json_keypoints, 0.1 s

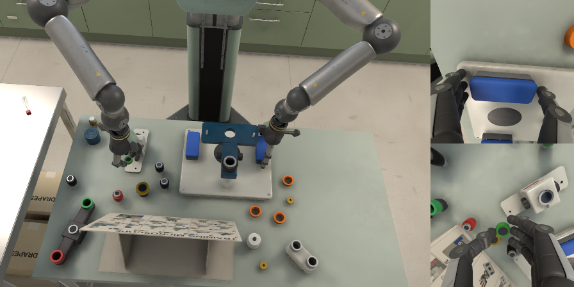R 548 -258 121, 0 0 -100, -88 47 0, 23, tips 0 -20 145, 23 17 146, 0 21 147, -23 17 146. L 424 212 45, 0 -17 -99, 100 0 0, 125, tips 0 72 145, 23 -70 147, 0 -70 147, -23 -70 147. Base. Camera 1149 10 1182, -54 2 -84, -4 100 5
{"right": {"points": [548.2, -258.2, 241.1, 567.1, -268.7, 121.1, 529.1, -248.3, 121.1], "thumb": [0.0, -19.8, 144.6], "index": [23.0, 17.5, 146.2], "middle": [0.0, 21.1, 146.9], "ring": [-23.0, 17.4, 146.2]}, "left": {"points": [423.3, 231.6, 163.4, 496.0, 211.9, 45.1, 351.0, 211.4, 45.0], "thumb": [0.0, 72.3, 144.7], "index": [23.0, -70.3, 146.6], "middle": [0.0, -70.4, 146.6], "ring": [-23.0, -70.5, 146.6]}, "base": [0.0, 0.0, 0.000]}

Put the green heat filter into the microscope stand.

{"right": {"points": [552.1, -208.6, 260.2, 564.4, -213.9, 140.1, 538.3, -202.2, 140.4], "thumb": [0.0, -16.3, 143.7], "index": [23.0, 17.4, 146.3], "middle": [0.0, 16.0, 145.7], "ring": [-23.0, 17.3, 146.3]}, "left": {"points": [423.2, 231.5, 163.9, 496.5, 211.9, 45.7, 350.4, 211.3, 45.5], "thumb": [0.0, 73.4, 144.3], "index": [23.0, -71.8, 146.8], "middle": [0.0, -71.9, 146.7], "ring": [-23.0, -72.0, 146.7]}, "base": [0.1, 0.0, 0.000]}
